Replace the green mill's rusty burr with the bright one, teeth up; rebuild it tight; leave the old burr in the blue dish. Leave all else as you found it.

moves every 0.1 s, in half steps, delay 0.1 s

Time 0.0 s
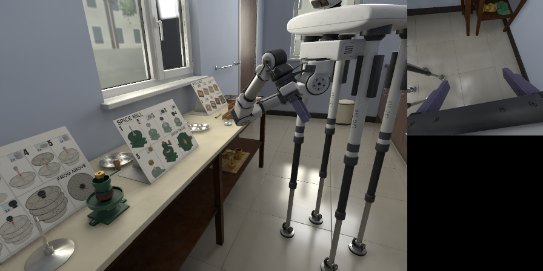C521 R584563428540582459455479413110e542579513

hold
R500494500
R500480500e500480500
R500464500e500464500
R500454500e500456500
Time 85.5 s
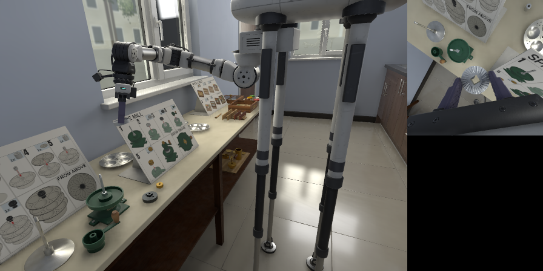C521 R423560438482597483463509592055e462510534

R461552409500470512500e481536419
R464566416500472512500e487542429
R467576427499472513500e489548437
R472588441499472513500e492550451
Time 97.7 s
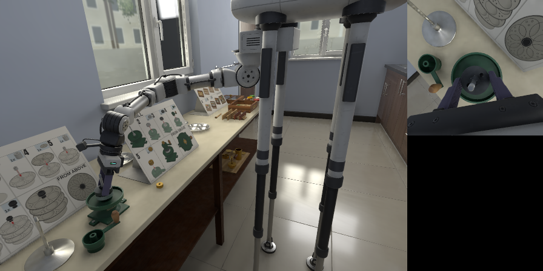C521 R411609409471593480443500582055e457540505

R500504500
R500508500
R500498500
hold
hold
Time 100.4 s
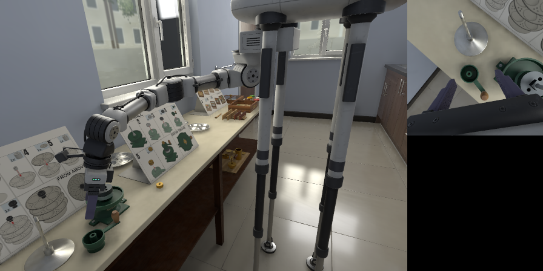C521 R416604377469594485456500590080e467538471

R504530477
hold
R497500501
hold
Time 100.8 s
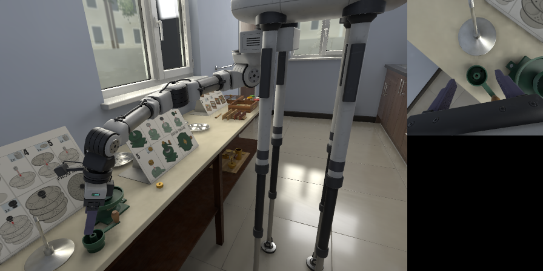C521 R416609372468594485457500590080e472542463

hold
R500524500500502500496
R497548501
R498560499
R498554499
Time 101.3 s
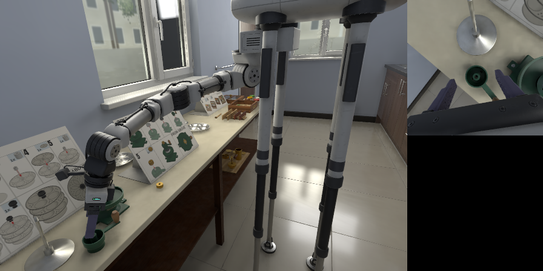C521 R416614372468594485457500590076e473545462

R500552500
R500548500e510530492
R500530500
hold
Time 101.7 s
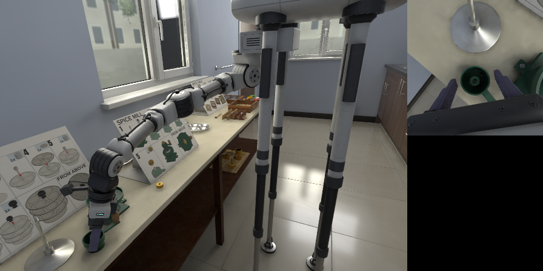C521 R416625372468594485457500590076e476551459

R500496500
hold
R500502500500500500460
R500502500500500500460
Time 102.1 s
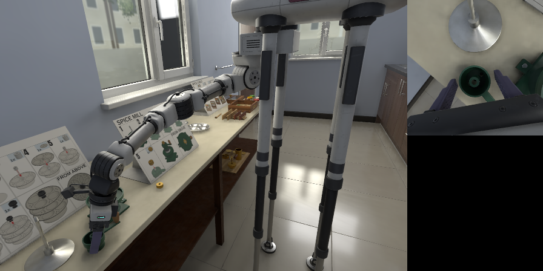C521 R416626372468593485457500590076e476552459

R500500500500500500460
hold
R500500500500500500460
R500500500500500500490
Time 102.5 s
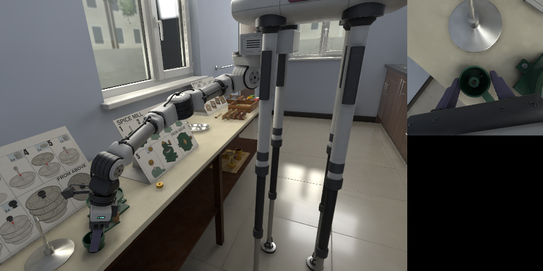C521 R416626372468593485457500590058e476552459

R500498500500500500490
R500486500500500500490
R500466500
R499432506500496500500
R497404517500494500500
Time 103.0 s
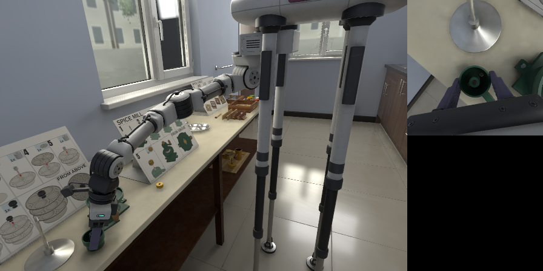C521 R416624372468594485457500590057e475551460

R495394532500492500500e454442557
R494400545500492500500e455442566
R492408560500492500500e456448576
R488414570500492500500e460454586
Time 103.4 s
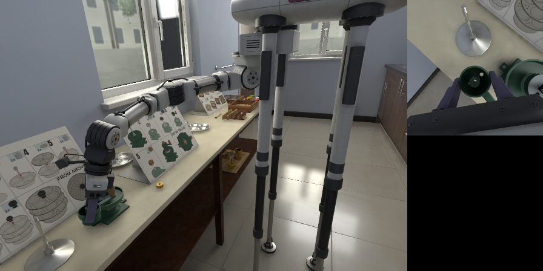C521 R415604378468593483453500588057e466540472

R488422579500492500500e466456587
R488430582501492498500
R487438588501492498500
R488450586500492500500
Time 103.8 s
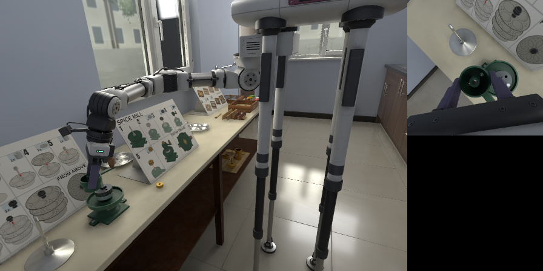C521 R413588393469593482448500585057e459531490

R490486571500494500500
R493516547
R497528521501498498500
R499520506
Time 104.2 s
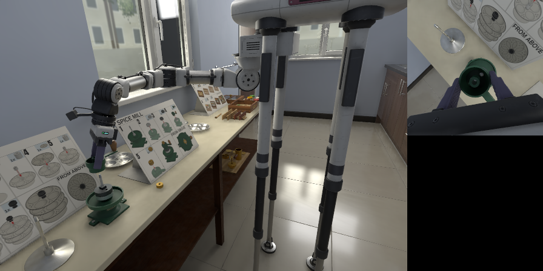C521 R411584408471593480445500583057e457530505

R499510502
hold
hold
hold
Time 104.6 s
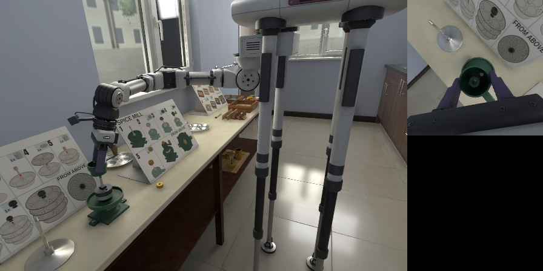C521 R410588409471594480444500583057e457531506

hold
R501502498
R503508499
R502512501
R502510501
R500510500
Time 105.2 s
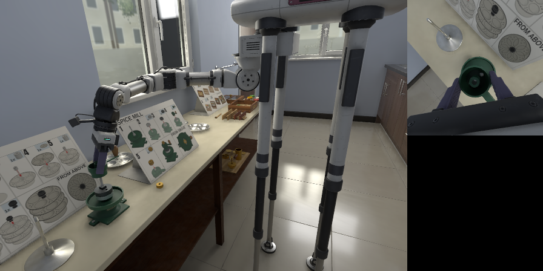C521 R411589409471594480444500583057e457532506

R500510500
R500510500
R500510500
R500510500
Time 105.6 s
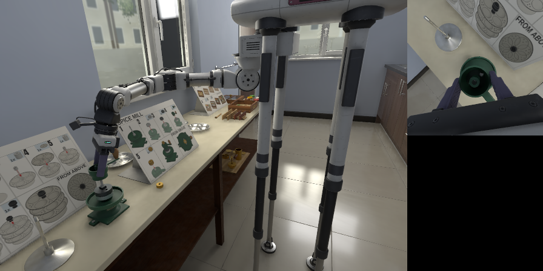C521 R411592408471594480444500583057e457534506

R499510502
R502510501
R502510501
R500510500
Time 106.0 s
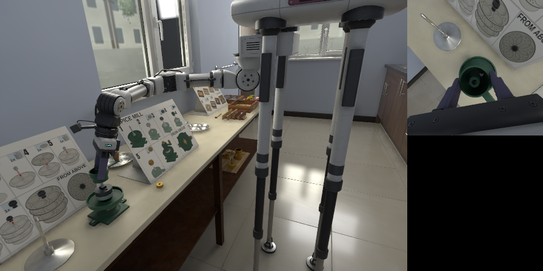C521 R411594409471594480444500583057e457535506

R500510500
R500510500
R500510500
R500510500
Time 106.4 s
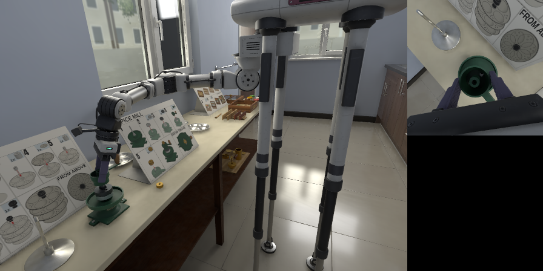C521 R411597409471594480444500583057e457536506

R500510500
R502510501
R502510501
R500510500
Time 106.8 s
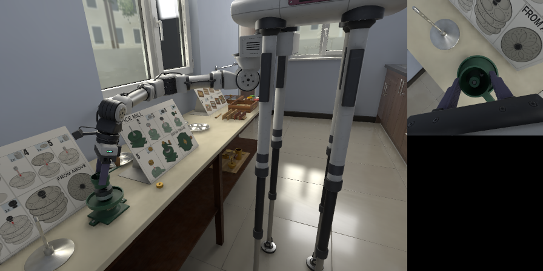C521 R411599409471594480444500583057e457538506

R500510500
R500510500
R500510500e501498503
R500510500
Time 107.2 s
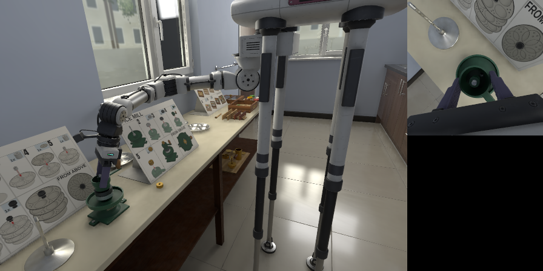C521 R411602409471594480444500583057e457539506

R502506501
hold
R500500500
hold
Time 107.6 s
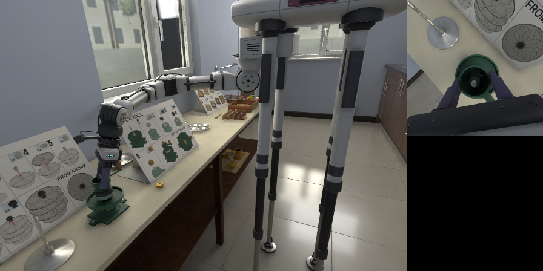C521 R411602409471594480444500583057e457539506

hold
hold
hold
hold
R500500500500500500515
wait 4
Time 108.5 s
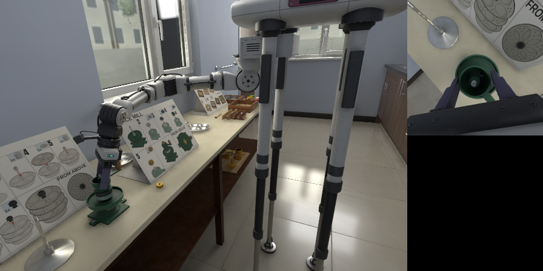C521 R411602409471594480444500583070e457539506

hold
R500496500
R500480500
R502456501500502500478
R507424504501504494500
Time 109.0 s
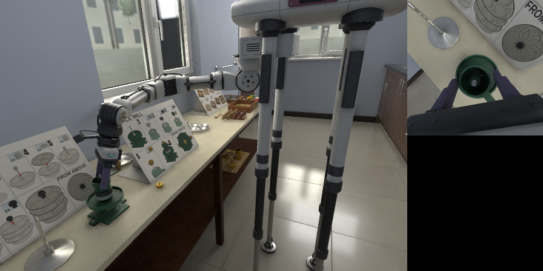C521 R411601409471594480444500583072e457538506

R515404514504508489500e503446499
R530410527506510487500
R547436542506512487500
R561484558507512485500
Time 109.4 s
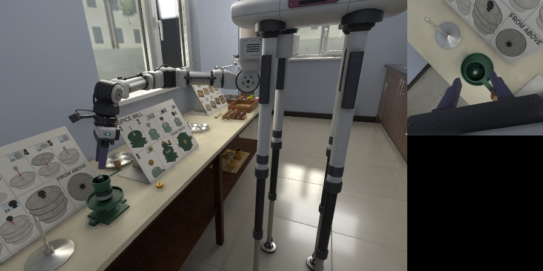C521 R414584411476596484448501586051e457529507

R569526565507510485500e499506560
R570558566507510485500e500516558
R569572565508512486500
R566582561508512486500
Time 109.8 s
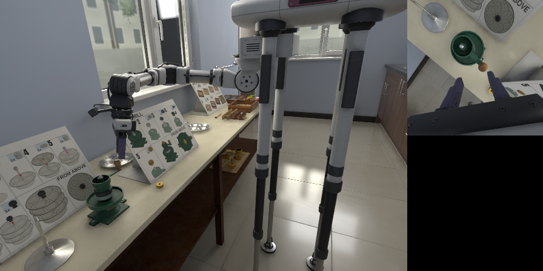C521 R427586424484598489456503590050e457529519

R562586556508512486500
R559588554507512485500e503542537
R557586553508512486500e506538536
R553580548507512488500e506536532
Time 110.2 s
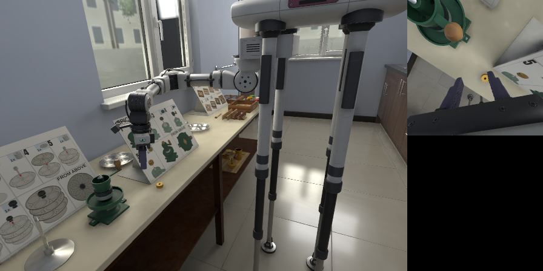C521 R441603436493600495464502593050e458537528

R545568538506510490500e506532525
R524540522504506493500
R508512507
hold
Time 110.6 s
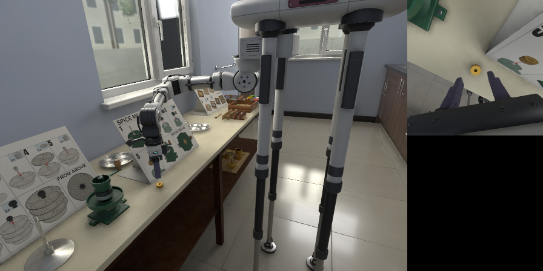C521 R449617444499600500471500596050e459543533

hold
hold
R500504500500500500496e500496496
R500524500e500502496
R500544500
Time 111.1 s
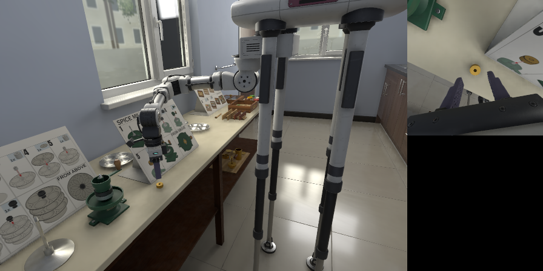C521 R449617444500600500471500596050e459543533

R502552501
R501542498
R500538500
R500534500
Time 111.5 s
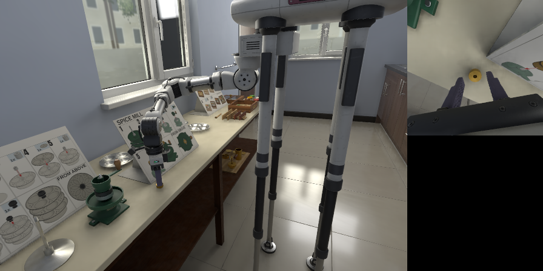C521 R450626444500600500471500596046e459547532

R500522500
hold
hold
hold
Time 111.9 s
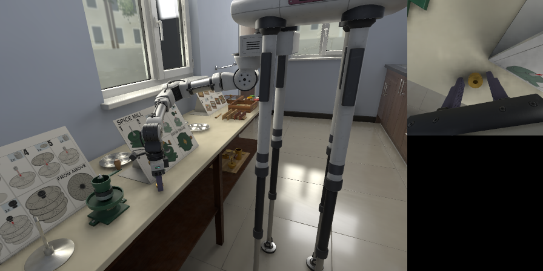C521 R450631444500600500471500596046e460550531

R499500502500500500460
R499500502500500500460
R500500500500500500460
R500500500500500500462
hold
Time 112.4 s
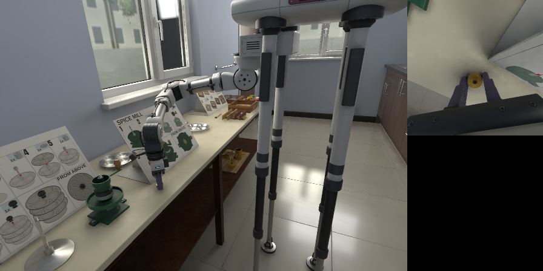C521 R450631444500600500471500596028e460550531

R500500500
R500492500
R500478500
R498450499
R498420496e495454504
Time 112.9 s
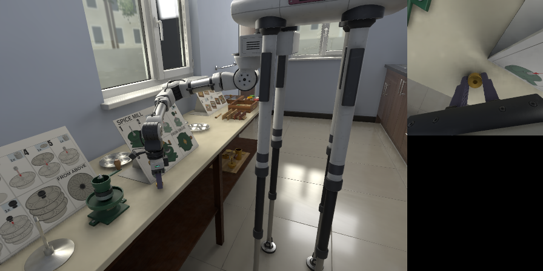C521 R450629444500600500471500596027e460549532

R492398493e495442501
R488392486e495444490
R477394479e492448481
R468400471
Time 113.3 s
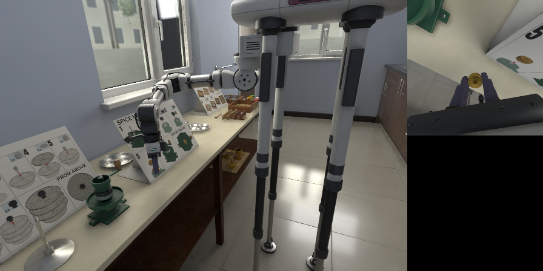C521 R448610443499600500471500596027e459539532

R459408464
R451418454e494462445
R442430444e495464434
R435440437500500500500e497474424
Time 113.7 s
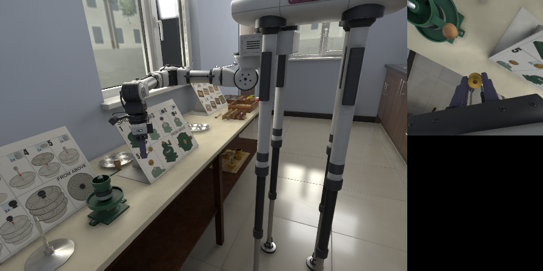C521 R440590435500600500471500596027e457530524

R428452433e500478411
R425466431e503488402
R423484430e509498396
R423506430e516508388
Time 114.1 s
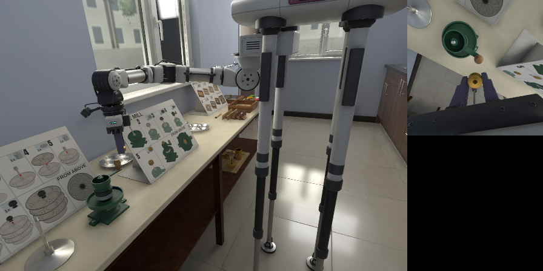C521 R425580421501600500471500596027e457525506

R436534443499500502500e518518404
R460562462
R478566482
R490546494
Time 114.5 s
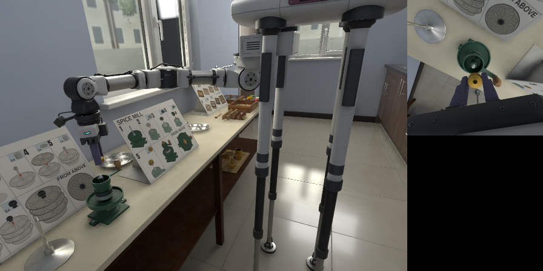C521 R412585410501600500471500596027e461529486

R497522501
R500508500
hold
hold
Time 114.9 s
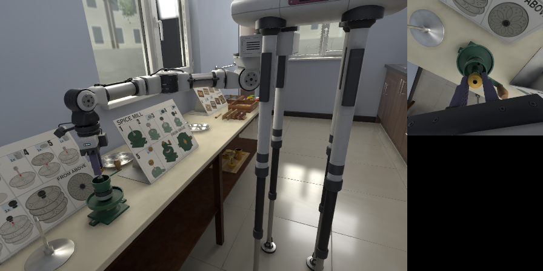C521 R411591409500600500471500596027e461533485

hold
R500502500
R500508500
R500512500
R499512502
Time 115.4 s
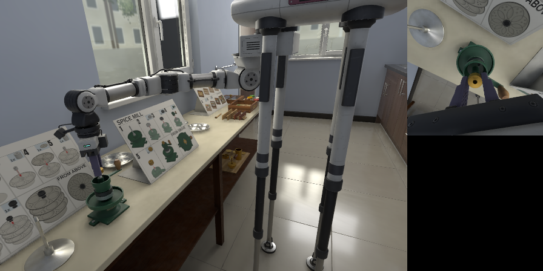C521 R411592409500600500471500596027e461533485

R499512502
R502512501
R500512500
R500500500
